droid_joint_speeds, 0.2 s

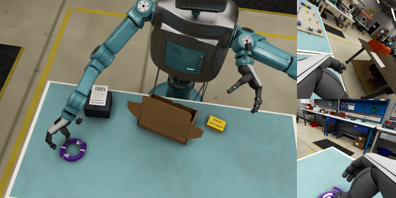R joints 69 25 -34 51 17 -59 80, 767 -365 67, 44 29 -85, 54 -84 0, 37, tips 15 21 124, 21 73 125, 4 73 125. L joints 126 60 -74 140 -122 115 5, 475 287 419, 95 -20 -22, -12 -93 35, 96, tips 15 12 123, 21 -106 124, 4 -106 125. Torso joints 253. Base. Camera 1164 132 1365, -51 -15 -85, -36 93 5

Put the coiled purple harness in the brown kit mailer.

[-0.06, -0.09, -0.02, -0.12, -0.23, 0.06, 0.27, 0.61, 0.000, 0.000, 0.000, 0.000, 0.000, 0.000, 0.000, 0.000, 0.000, 0.00, 0.00, 0.00, 0.00, 0.00, 0.00, 0.00, 0.00, 0.000, 0.000, 0.000, 0.000, 0.000, 0.000, 0.000, 0.000, 0.000, 0.000, 0.000, 0.000, 0.00]
